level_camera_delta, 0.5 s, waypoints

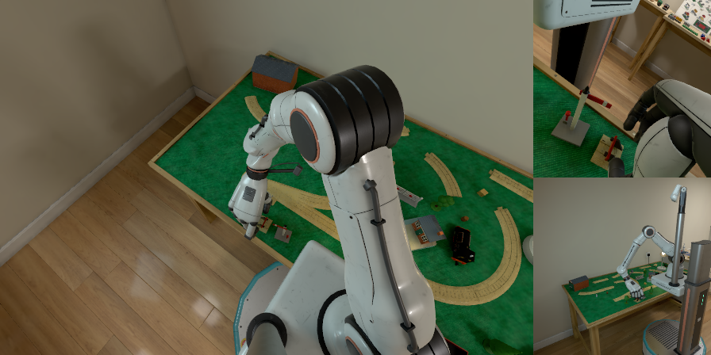R -17 814 248, 13 99 -6, -44 0 -90, 30, tips 23 31 157, 23 103 159, 9 62 105, -14 57 94, -30 56 85. Base. Head 35 63. Camera 1597, 0 89 45, 100 0 0

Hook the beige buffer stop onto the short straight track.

R507542500500503500501t500499500i500500500m500500500r500500499l500500500 B500500500
